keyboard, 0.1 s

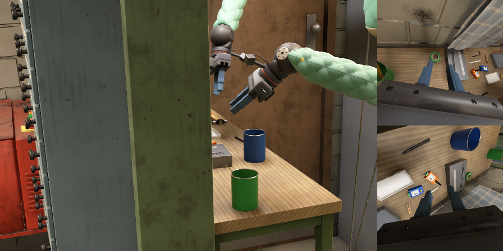R 88 469 1992, -11 84 -53, 25 -50 -83, 37. L 117 428 1600, -72 67 16, 6 -17 98, 32. Base. Camera 662, -1 29 96, 100 4 0

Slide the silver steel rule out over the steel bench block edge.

R> d7 f11 s9 k3 e1 L> a11 f7 w19 k1 x14
